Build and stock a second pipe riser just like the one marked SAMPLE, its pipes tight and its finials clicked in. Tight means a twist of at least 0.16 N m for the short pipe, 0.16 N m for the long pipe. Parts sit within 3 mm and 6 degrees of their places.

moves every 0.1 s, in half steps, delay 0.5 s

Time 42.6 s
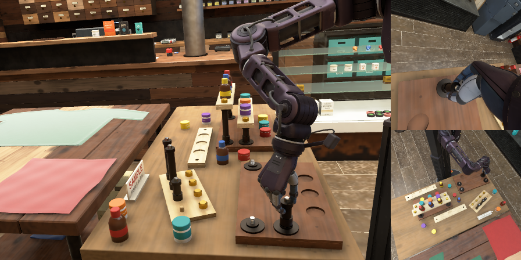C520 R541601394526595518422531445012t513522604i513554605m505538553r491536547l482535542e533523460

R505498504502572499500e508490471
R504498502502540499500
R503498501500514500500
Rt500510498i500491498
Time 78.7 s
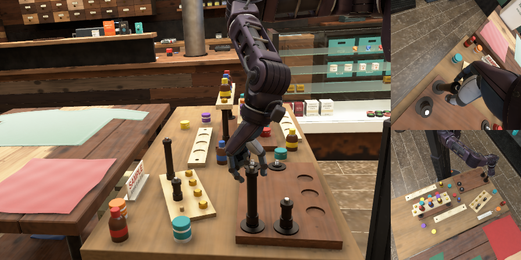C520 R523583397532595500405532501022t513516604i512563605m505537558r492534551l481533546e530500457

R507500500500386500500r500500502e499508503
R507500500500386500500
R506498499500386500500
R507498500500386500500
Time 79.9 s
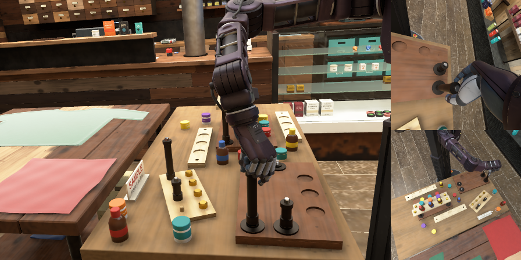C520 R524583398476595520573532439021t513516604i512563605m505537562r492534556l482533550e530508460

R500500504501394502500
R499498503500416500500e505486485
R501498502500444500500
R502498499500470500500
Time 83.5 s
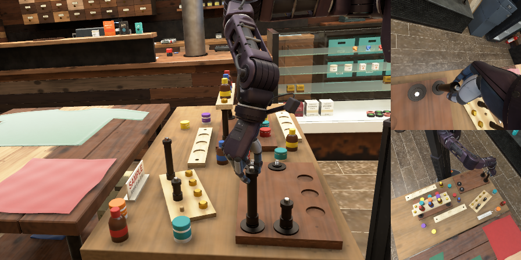C520 R523583397528595515417531453012t512522604i513554605m506538553r491535548l482535543e529500462

R507500503502574499500
R506500501502544499500
Rt504518494i502484494
hold
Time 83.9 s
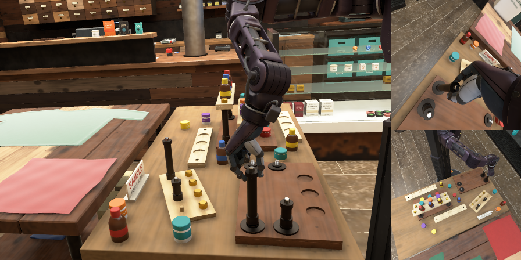C520 R523583398529595489410531529012t512522604i513554605m506538553r491536547l482535543e530501455

hold
hold
hold
hold
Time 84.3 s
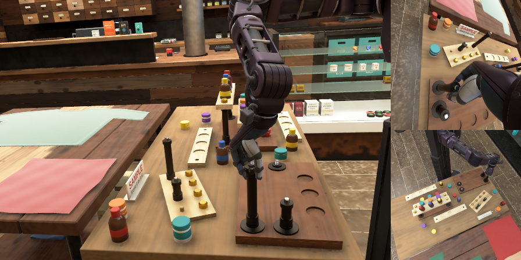C520 R523583398520595475438531572012t512522604i513554605m506538553r491536547l482535543e531502450

hold
R503500501500496500500t502511497i502490497
R503500501500486500500t500502500i500498500
R502500499500464500500t500498500i500502500
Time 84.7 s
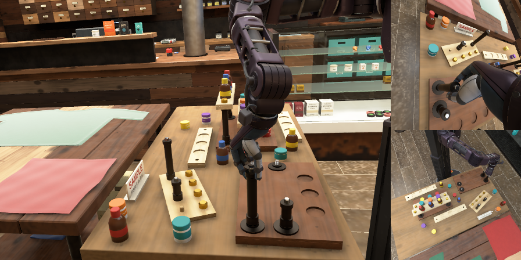C520 R523583398519595476439531573012t513522604i513554605m506538553r491536547l482535543e531502450

R501500497500440500500t499496500i500504500
R501500494500416500500t499495500i500506500m500500501r500499501l500499501
R501498494500396500500t499495500i500506500m500499505r500498503
R501498494500388500500t499498500i500504500m500498506r500499505l500498504
R504498495500386500500m500499506r500499504e496488531
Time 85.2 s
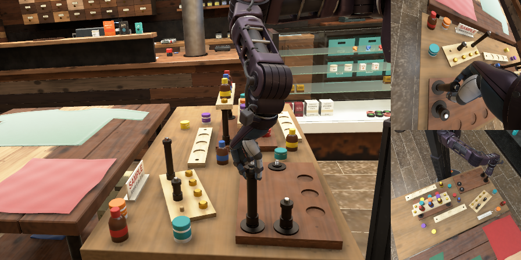C520 R523583398520595476438531572012t514521604i513554605m506538553r491536547l482535543e531502450

R504498495500386500500t500501500m500500505l500500504
R504498495500386500500r500500502l501500503
R505498497500388500500r500500502l501500503
R505500497500388500500l501499502
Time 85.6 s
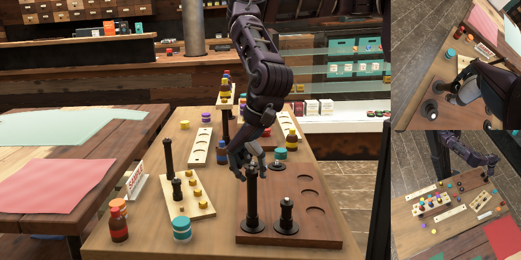C520 R523584398530595492408531525020t513516604i512561605m506538554r492535548l482534543e530501455

R508500497500386500500m500500501r500500502l500500501
R508498497500386500500r500500502l500500501
R507498500500386500500
R507500500500384500500
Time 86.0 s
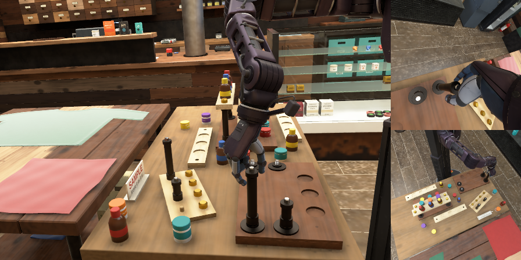C520 R523583398527595517419532451021t513516604i513562605m506537561r492534552l482534548e529499460

R507500500500384500500e503528493
R506498501500386500500
R507498503500386500500
R507500503500386500500e505518471
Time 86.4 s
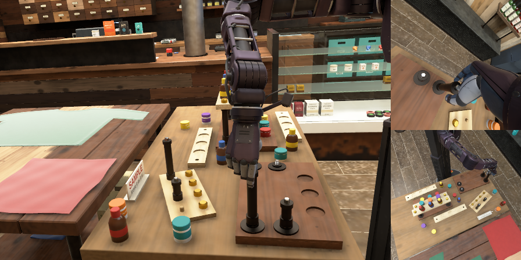C520 R523583398507595531480532407021t513516604i513562605m506537562r492534555l482533550e529500463

R505500504500384500500e506504461
R502498503500384500500
R502498503500386500500e508486460
R503500505500388500500e508472455
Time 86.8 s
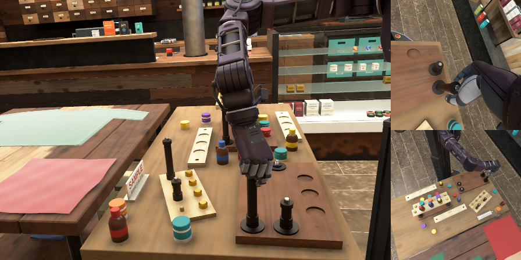C520 R523583398482595526554532422021t513516604i513562605m506537562r492534555l482533550e529506461

R500498504501386502500e509468457
R499498503501388502500
R499498503500410500500e505488485
R501500502500434500500
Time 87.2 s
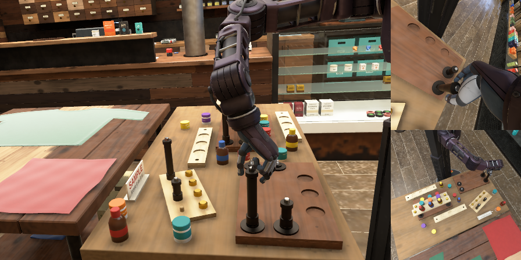C520 R523583398470595508592531477021t513516604i513562605m506537562r492534555l482533550e531509454

R501500502500464500500
hold
hold
hold
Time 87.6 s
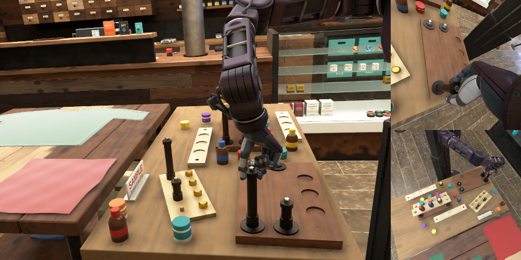C520 R523583398475595481575532559021t513516604i513562605m506537562r492534555l482533550e532504447

R503496498501502502500t500505500i500496500
R502496496501504502500
R501498497500506500500i500496500
R502498499500512500500t500499500i500496500
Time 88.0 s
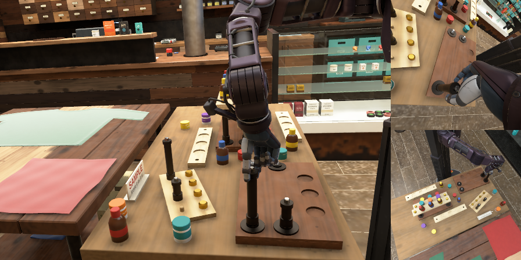C520 R523584398483595474553531579021t513516604i513562605m506537562r492534555l482533550e533503446

R504498500500528500500i500496500
R506498499500548500500i500496500e499500506
R505500497500578500500i500495500
R504500495500600500500t500502500i500499500e495502519
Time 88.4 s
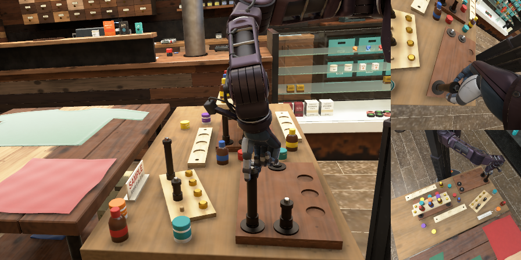C520 R523583398482595475554531578016t513520604i513559605m506537562r492534555l482533550e533503445

R504500495500612500500t501508499i501493498m500500499r500500499l500500499
R503498493500614500500t501515497i502487496m500500497r500500497l500500498e493494530
R503498493500616500500t502518495i503483494l501500498
R501498494500614500500m500500497l501500498e492484529
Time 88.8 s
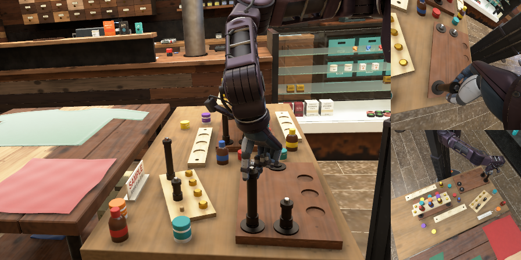C520 R523583398476595480573531561015t513518604i513556605m506537562r492534555l482533550e532503446

R501498494500614500500t502518495i502482494m500500497r500500498l501500498
R500498496498616501500r500500498e492486533
R500498496499614503500i502483494m500500497r500500498l500500498e493494535
R498498497500614500500r500500498l500500498e496492531
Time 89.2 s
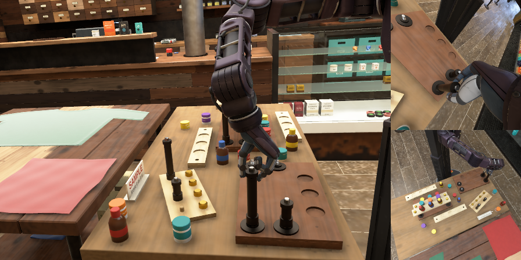C520 R523583398469595504595531491012t512521604i513555605m506537561r492534554l482533549e531504450

R496500498500612500500
R497500499500606500500m500500498r500500498l500500498
R500500500500604500500e500488507
R498500501500604500500t502513496i501487496m500500498r500501498l500501498e497522521
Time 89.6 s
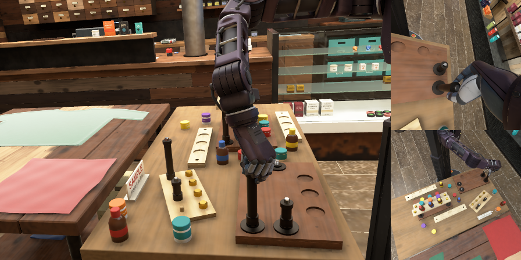C520 R523584398479595523564532430012t512521604i513554605m506537558r492534552l483533547e530500457

R497500502500610500500t504510497i501490497m500501498
R498498504500614500500t504512497i501488497
R499500503501616502500t503514497i502486496r500501499l500501499
R500500504500614500500t502516496i502484495
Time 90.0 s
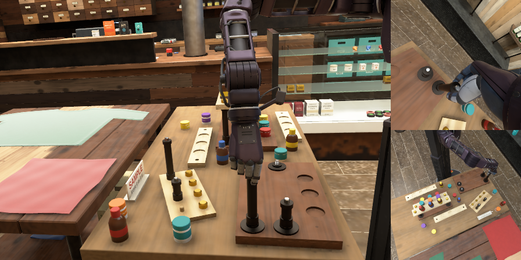C520 R523584397504595531488531406011t512521604i514554605m506537555r492533549l482533545e529496459

R500500504500616500500t502518495i502483494e503512475
R503500505502616499500r499501500e504502465
R505500504502614499500t502515496i502486495
R505500504500614500500t501510498i501491498e507496458
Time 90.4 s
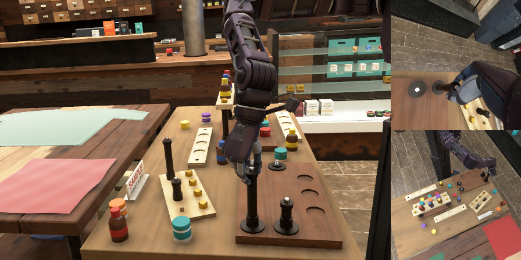C520 R523584397525595518424531443012t513521604i513555605m506538553r492534548l482534543e529499462

R506500506500602500500t501509498i501492498e508490460
R507498503500578500500t501511497i501490497
R506500501502548499500t501508498i501492498
R504500500502522499500t501509498i501491498
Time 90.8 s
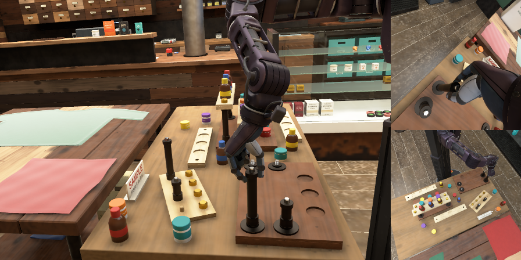C520 R523584398531595494407531517012t513521604i513554605m506538553r492535547l482535542e530501457

R504498500t501511497i502490497
Rt501509498i501491498
Rt501511497i502490497
R504500500498498501500t501508498i501492498
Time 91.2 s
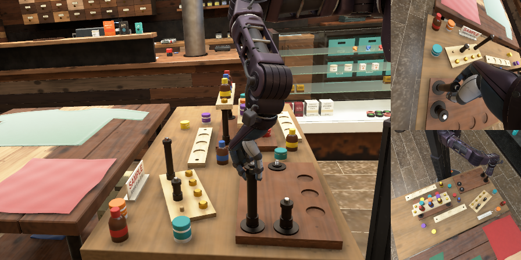C520 R523584398521595477436531570012t513521604i513555605m506538553r491536547l482535542e531500450

R504500500498494501500t500502500i500498500
R502498499500484500500t500498500i500501500
R501498497500462500500t500497500i500503500
R502500496500438500500t499495500i500506500
R502500496499414498500t499495500i500507500m500499504r500499504l500500502
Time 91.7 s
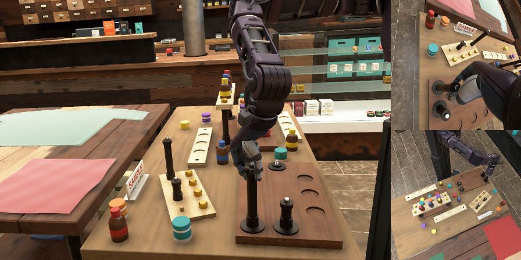C520 R523584398520595476440531573013t513521604i513555605m506538553r491536547l482535542e531501449

R500498496500398500500t499498500m500498506r500499503l501498503e496478524
R501498494500392500500i500502500m500499506r500499506l501498505e495488529
R503498493500392500500m499500505l500499503e493508537
R504498495500390500500m499501504r500499504l500500502
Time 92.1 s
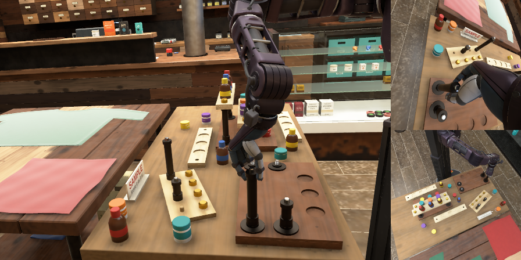C520 R523584398524595480427531560016t514519604i513557606m506538553r491536547l482535542e531501450

R503498498500390500500l500500501
R505500497500390500500m500500502l500500501
R507500496500392500500r500500501l500500501
R508500497500390500500l500500501e498510515
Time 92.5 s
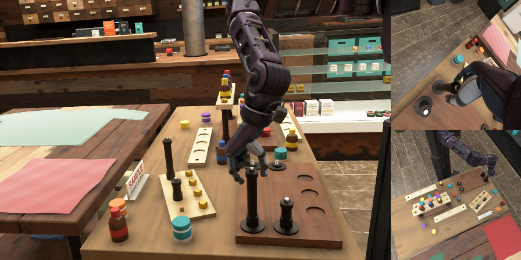C520 R523584397532595502405532496021t513516604i513563606m506536558r491534552l482533546e530498455

R506498499498390501500l501500501e498518513
R506498499498388501500l501500501
R507498500500388500500l501500501
R508500502500390500500l500500501
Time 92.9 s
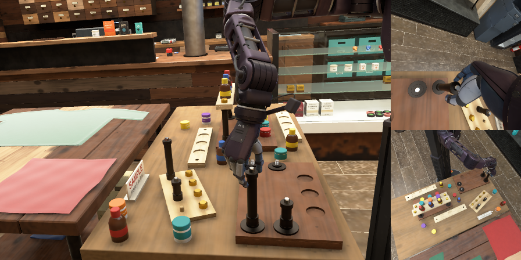C520 R523584397521595524436532430021t513516604i513563606m505537562r491534555l482533548e529499461

R507500500500388500500
R506500501500388500500e505522478
R505498504500388500500
R505498504500388500500e506504464
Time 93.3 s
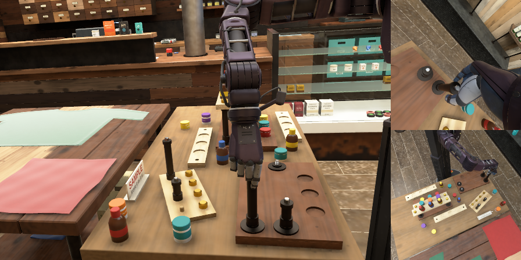C520 R523584397501595531495532405021t513516604i513563606m505536562r491534555l482533549e529502463

R505500504501394502500
R504498502501412502500
R502500503500438500500e503496475
R501500502500466500500
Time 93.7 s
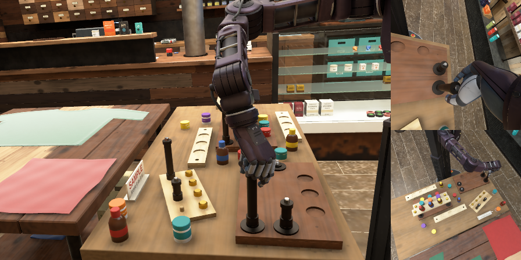C520 R523584398477595521571531437021t513516604i513563606m505536562r491534555l482533550e530508461

hold
R502498499
hold
hold
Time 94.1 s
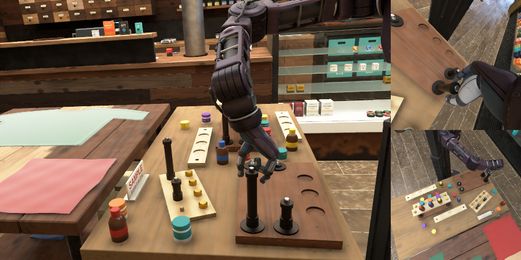C520 R524584398469595502595531496021t513516604i513563606m505536562r491534555l482533550e531510454

hold
R503498501500504500500t500505500i500494500
R503496501500506500500
R502496499501506502500t500505500i500494500
R502498499501510502500t500504500i500494500
R503500498500528500500t500502500i500494500
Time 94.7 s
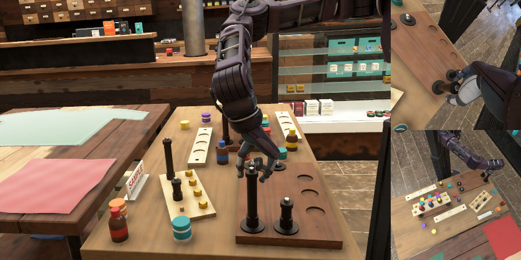C520 R523584398469595499595531505021t513516604i513563606m505536562r491534555l482533550e531509452

R503500498500548500500t500503499i500495498
R502500496500570500500t501510497i501490496m500500498r500500498l501500499e495494519
R500500496498590501500t502517495i502485494m500500497l501500498
R499498494498598501500t502510498i501491498r500500497e494484528
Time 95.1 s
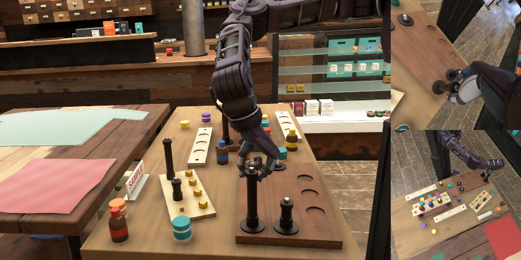C520 R523583398468595500595532502015t513520605i513558606m505536562r491534555l482533550e531508453

R499498494500600500500t501508498i501492498m500500497l501500498
R497498495500600500500t501510498i501490498m500500497r500500498l500500498
R498498497500600500500t500508499i501491498r500500498e497468514
R496498498498600501500t501510498i501490497m500500497r500500498l500500498
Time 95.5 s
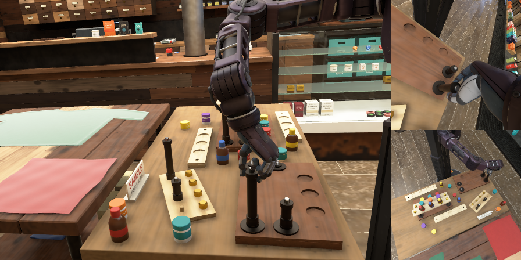C520 R523584398471595513588532465012t512521604i513555605m505537561r491534554l482533549e530508455

R497500499500596500500t501512497i502488496r500500498e498480508
R497498499500580500500t501513496i502486496m500500498r500500498l500501498e498500515
R497498499500560500500t501512497i501488497m500500498r500501498
R500498500500534500500t501507498i500493498r500501498l500501498
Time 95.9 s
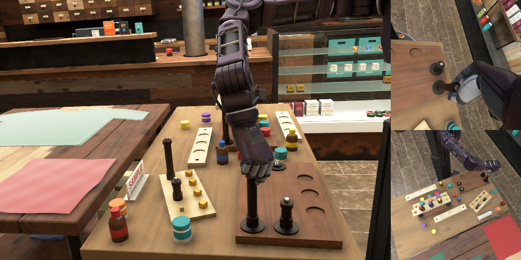C520 R523584398486595529543532415012t513522604i513555605m505537558r491534552l482533547e529505460

Ri500492498m500501498
Rt500510497i500490497r500501499l500501499
Rt501512497i501488496r500501499
Rt501514497i502486496
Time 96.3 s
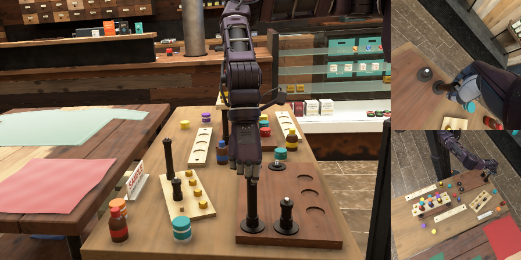C520 R523584397505595531486532406011t513522604i514555605m505537555r492533550l482534545e529500463

R500500500501504502500t502523492i504478491m500500501r500501500
R500500500501510502500t503534484i506468483
R500500500501518502500t503535483i505467482r500501500
R502500499501526502500t502529488i501473487m500500499r500501499
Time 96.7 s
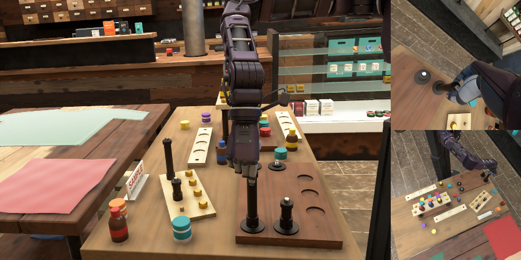C520 R523584397508595530477531408012t513522604i513555605m505538553r492535548l482535543e529500463

R498500501501532502500
R498500501502534499500t504532485i505470485
R498500501502534499500t504535482i505467482
R498500501503534501500
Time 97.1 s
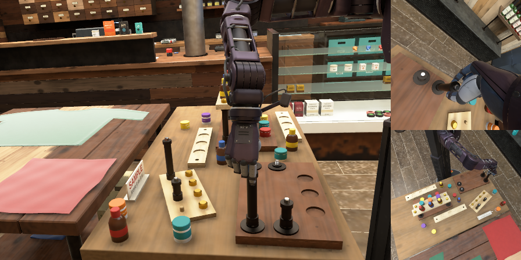C520 R523584397509595530472531409010t513523604i516554605m505538554r492536548l482535543e529500463

R498500501503534501500
R498500501502534499500
R498500501500534500500
R499500503500532500500
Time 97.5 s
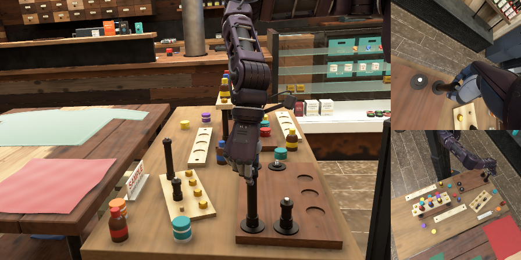C520 R523584397515595527452531418010t513523604i514554605m505538553r492536547l482535543e529500463

R499500503502532499500
R499500503502534499500
R499500503503534501500
R499500503503534501500e500496486
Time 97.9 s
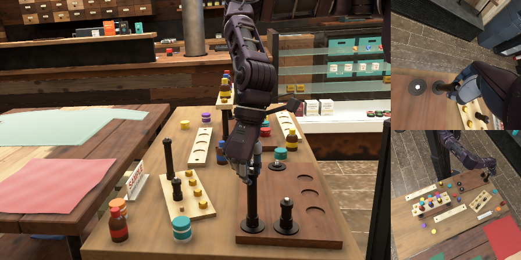C520 R523584397521595522434531432010t514523604i513553605m505538552r492536547l482535543e529500462

R499500503502534499500
R499500503502534499500
R499500503502534499500
R499500503502534499500
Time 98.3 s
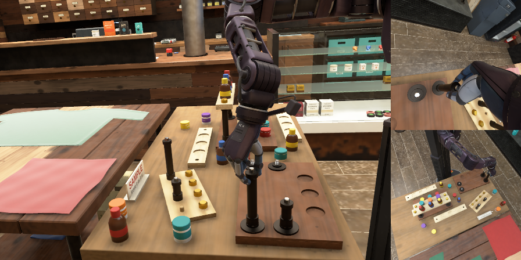C520 R523584397525595517421531446010t514523604i513553605m505538552r492536547l482535543e529501462

R500500504502534499500
R500500504502534499500
R500500504502526499500
R501500502502514499500
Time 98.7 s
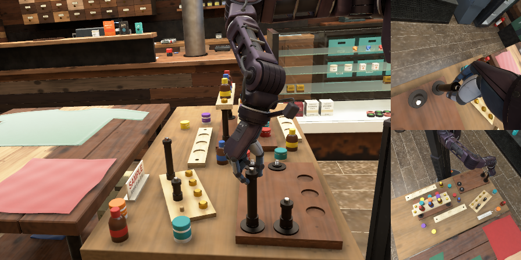C520 R523584397528595511411530467010t514523604i513553605m505537552r492536547l482535543e529501460

hold
hold
R500500504500510496500
R501500506500522496500
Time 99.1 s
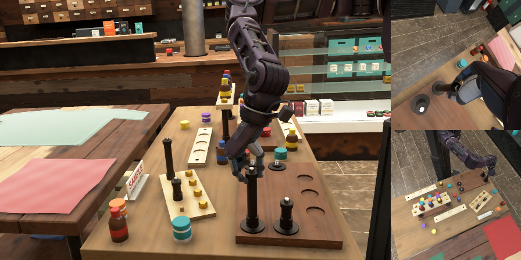C520 R523584397530595503405530491010t514522604i513553605m505537552r492536547l482535543e529502459

R501500506500530496500
R501500506501532497500e502498487
R503500505502534499500
R503500505503534498500
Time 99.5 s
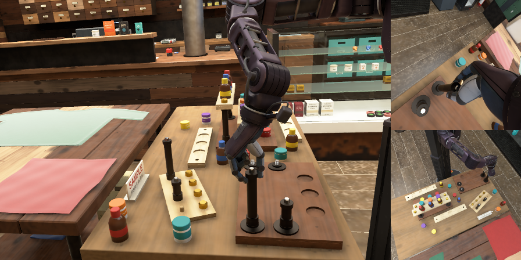C520 R523584397530595502405530495010t514522604i513553605m505537552r492536547l482535543e530503458

R504500507502534496500
R504500507501534497500e502496487
R504500507502534499500e503486482
R504498507502532499500i505469483e503490489
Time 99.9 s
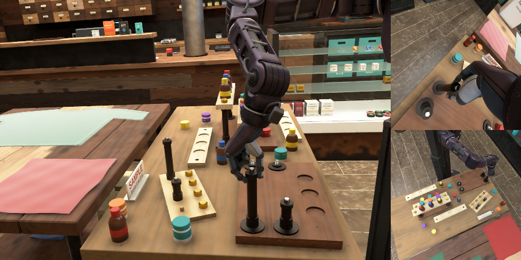C520 R522584397531595494406532515011t513522604i514553605m505537552r492536547l482535543e530503457

R504500507501522497500e501498497
Rt511536482
hold
hold
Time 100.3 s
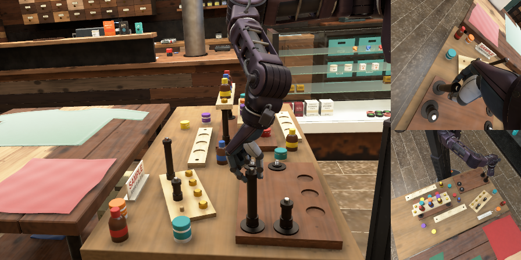C520 R522584397529595487412532537010t509522604i514552605m505537552r492536547l482535543e530503455

R507500507502512496500
R509500511504526495500t513537482e501492490
R509500511504532495500e503488482
R508498509503532498500e502494487
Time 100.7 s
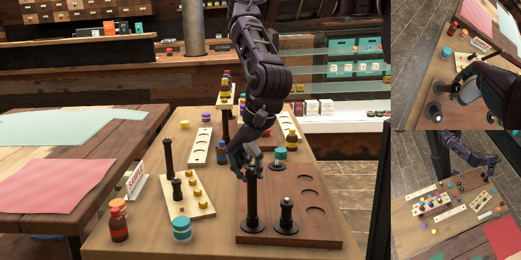C520 R522584397527595484417532547010t507522604i515552605m505537552r492536547l482535543e530502453

R509500506502532499500e502500492
R508500505501530497500
R506500506501520497500
Rt514537481i505470484
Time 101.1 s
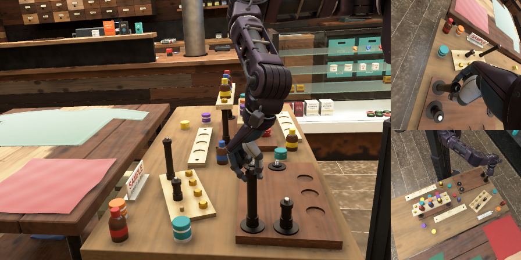C520 R522584398526595482423532556011t509522604i515552605m505537552r492536547l482535543e531501452

hold
hold
R508498505t508521494i502484494
R508498505500502496500t499500500i501500500
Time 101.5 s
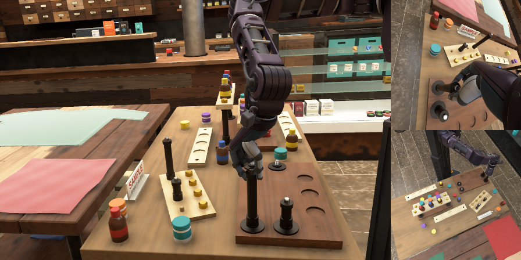C520 R523584398521595477436531571010t508522604i515552605m505537552r492536547l482535543e531500449

R504496502t498498499i501502500
R503496501t497497499i501504500
Rt499491499i500511500m500499502r500500501l500500501e502490492
Rt502488500i499514501m500499506r500500503l500500503
